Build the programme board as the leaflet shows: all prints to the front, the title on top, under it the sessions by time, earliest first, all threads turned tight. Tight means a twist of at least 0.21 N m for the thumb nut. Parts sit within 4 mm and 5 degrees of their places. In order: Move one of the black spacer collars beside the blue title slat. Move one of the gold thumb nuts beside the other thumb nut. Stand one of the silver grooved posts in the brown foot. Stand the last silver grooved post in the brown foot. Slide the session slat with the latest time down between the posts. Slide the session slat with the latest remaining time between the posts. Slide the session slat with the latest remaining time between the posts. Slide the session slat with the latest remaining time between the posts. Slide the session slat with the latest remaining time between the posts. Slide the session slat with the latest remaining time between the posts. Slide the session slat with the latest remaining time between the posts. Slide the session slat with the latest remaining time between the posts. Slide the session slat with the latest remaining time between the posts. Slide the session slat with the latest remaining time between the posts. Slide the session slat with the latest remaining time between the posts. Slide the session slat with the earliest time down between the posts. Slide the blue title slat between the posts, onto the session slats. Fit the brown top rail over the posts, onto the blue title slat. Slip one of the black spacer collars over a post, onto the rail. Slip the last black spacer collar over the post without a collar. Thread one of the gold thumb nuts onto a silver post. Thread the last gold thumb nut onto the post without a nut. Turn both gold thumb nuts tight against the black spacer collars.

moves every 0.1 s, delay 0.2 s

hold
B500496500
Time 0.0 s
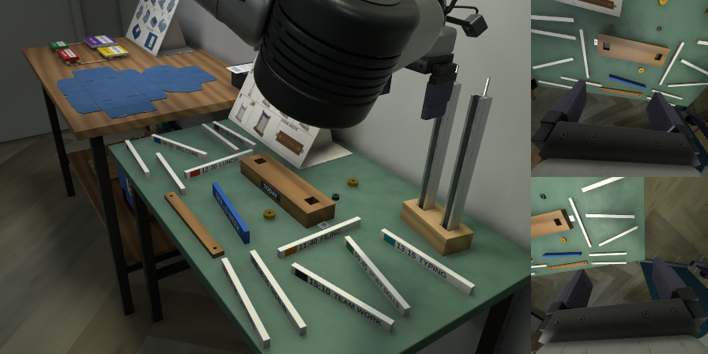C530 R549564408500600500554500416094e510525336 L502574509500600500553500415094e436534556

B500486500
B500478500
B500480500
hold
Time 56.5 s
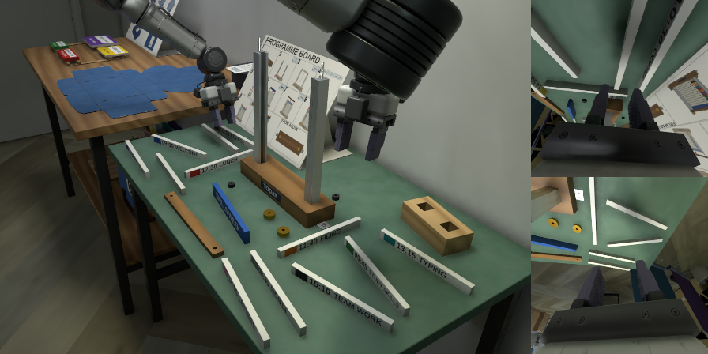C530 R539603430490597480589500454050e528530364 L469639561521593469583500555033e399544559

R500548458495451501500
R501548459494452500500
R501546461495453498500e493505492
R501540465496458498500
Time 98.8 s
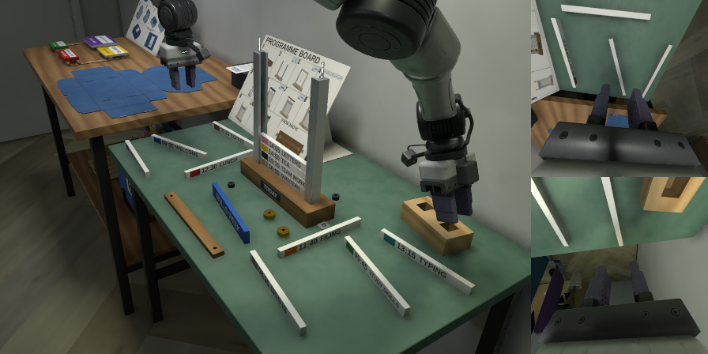C530 R584623422522593470581500559032e533526389 L444605545500600500415500447030e391506579

R499526499e498525503 L500526500e501524499
R500524499e498523503 L500523500e501522499
R500520500e500520501 L500519500e500519500
R501518501e501519500 L500518500e500519500
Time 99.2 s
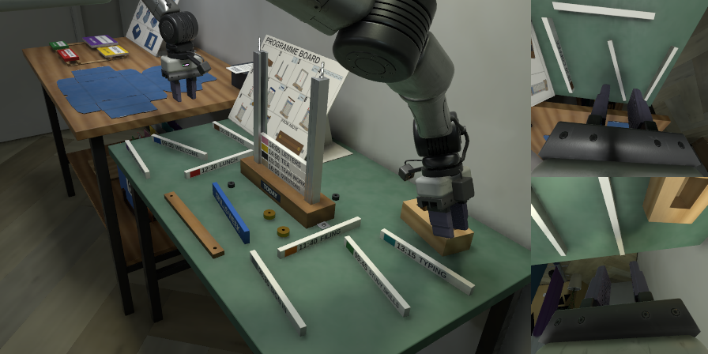C530 R584633421522593469581500559032e533534390 L444615545500600500415500447030e391514578

R500515500e502517497 L500516500e499518501
R500508500e503510496 Le498511501
hold
hold
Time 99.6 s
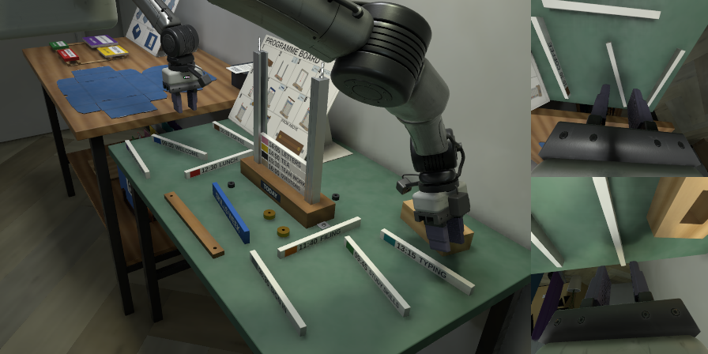C530 R584640422522593470581500559032e533542390 L444622545500600500415500447030e391522578

L500501500
hold
R499501500
R495505507504500503500
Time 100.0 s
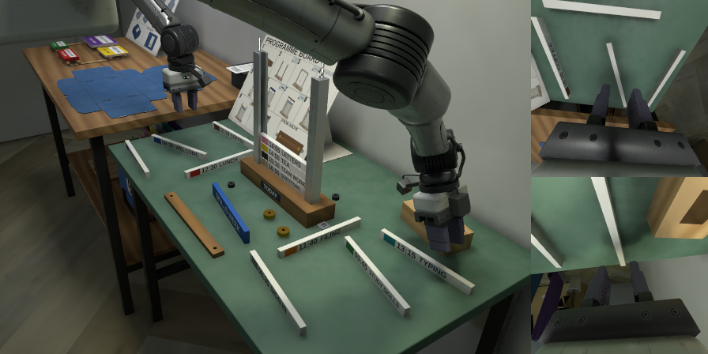C530 R584639422522593470581500559032e534542389 L444622545500600500415500447030e391523579

R490510516509500506500
R482517527515499511500
R476522535520499514500
R479526531518499512500
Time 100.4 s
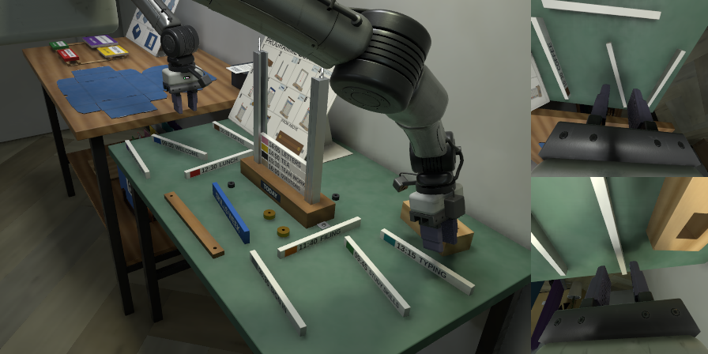C530 R581642426516596478581500559032e533544390 L444622545500600500415500447030e391523579

R486527520512500508500
R493525510506500504500
R498519503
R501511500
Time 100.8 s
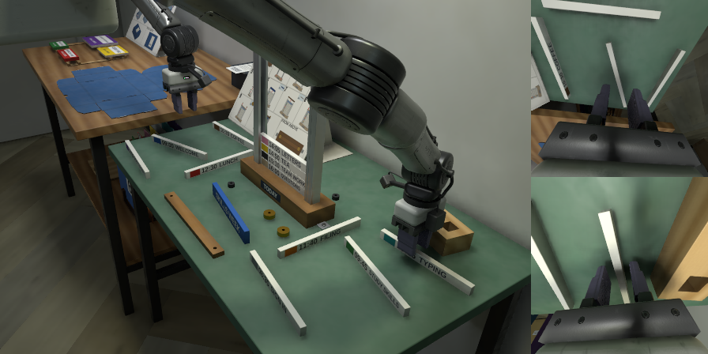C530 R573653437501600499580500559032e527553395 L444622545500600500415500447030e391523579

hold
hold
hold
R500500500
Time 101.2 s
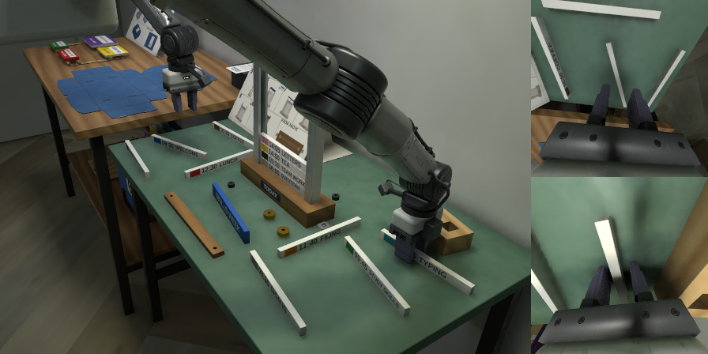C530 R573657437500600500580500560032e524558400 L444622545500600500415500447030e391523579

hold
hold
R500500500500500500468
hold
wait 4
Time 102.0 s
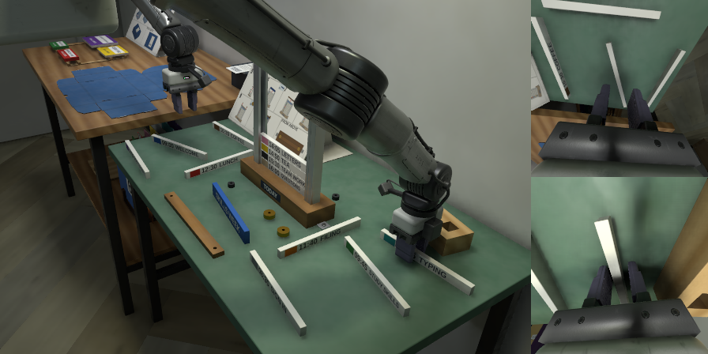C530 R573657437500600500580500560024e524558400 L444622545500600500415500447030e391523579

hold
hold
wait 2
R500498500e500497502 L500498500
R500492500e500491502 L500492500e500492500
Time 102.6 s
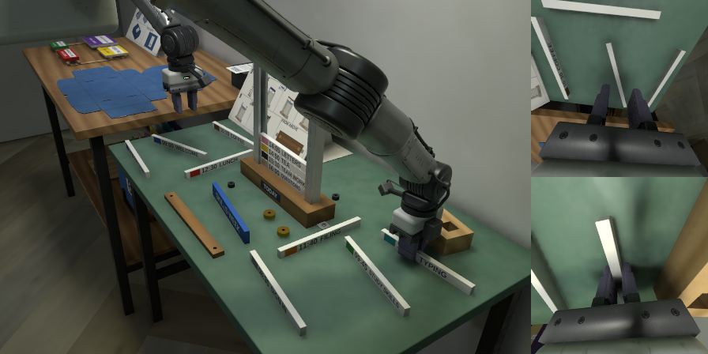C530 R573657437500600500580500560011e524558400 L444622545500600500415500447030e391523579

R501483500e500483501 L500484500e500484500
R501476500e502477498 L500477500e500478500
R500474500e503474496 L500474500e499475501
R499477500e501477498 L500476500e500477500
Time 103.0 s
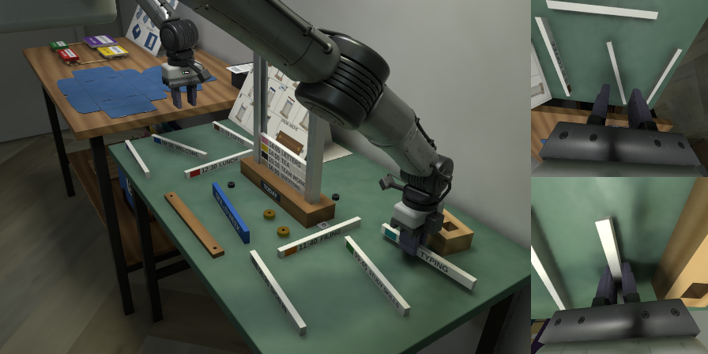C530 R573652437500600500580500560011e524554400 L444617545500600500415500447030e391519579

R499483500e497482505 L500482500e502481499
R499491500e497490506 L500491500
Re499497503
R500500499
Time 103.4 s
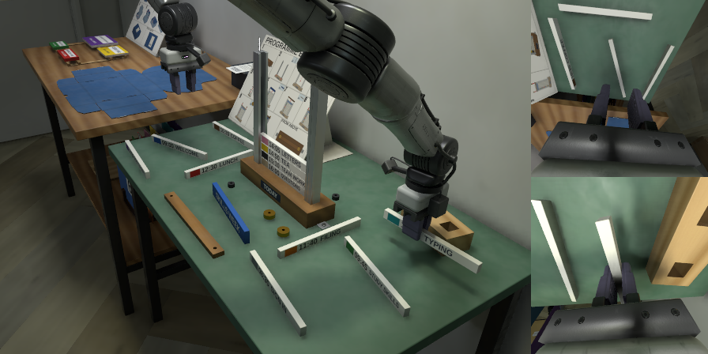C530 R573643437500600500580500560011e524544400 L444608545500600500415500447030e391509579

hold
hold
R501487501
R498474501 L500500500
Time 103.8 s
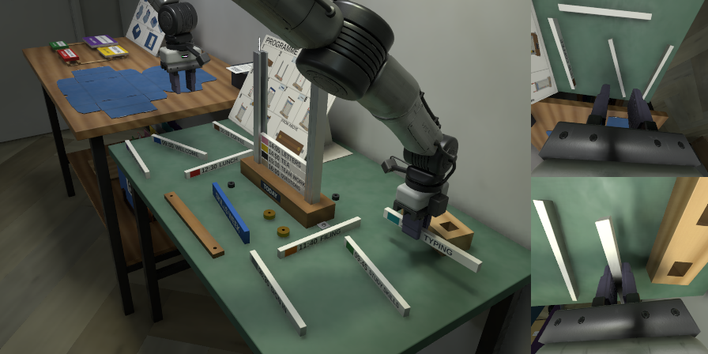C530 R573643437500600500580500560011e524543401 L444608545500600500415500447030e391509579

R491463500499500501500
R478458502499501502500
R461459505498501504500
R449462507497501505500
